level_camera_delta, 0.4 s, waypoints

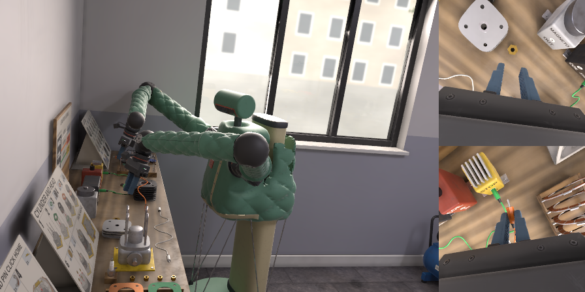R -440 584 2021, -33 94 2, 8 0 100, 11. L -296 584 1559, -25 95 -20, -63 0 77, 28. Camera 715, 3 23 97, 99 -12 0

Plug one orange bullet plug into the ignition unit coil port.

R500500500500500500489 L521513546499447500500
